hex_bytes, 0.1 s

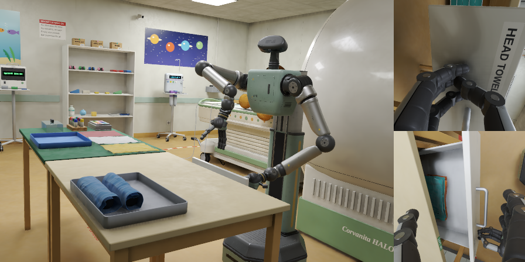R 106 345 1933, -34 91 -22, 78 41 48, 126, tips 0 -75 145, 23 74 147, 0 74 147, -23 74 147. L 238 540 1724, -83 20 -52, -17 -98 -10, 0, tips 0 0 141, 23 5 141, 0 -11 146, -23 8 141. Base. Camera 1233, 1 15 99, 100 -5 0

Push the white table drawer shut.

8008008008008008000108008008008008008008008008008008008008018228A77E1800800FFF8008348248007E880D8007DA80D8007DD812800800800
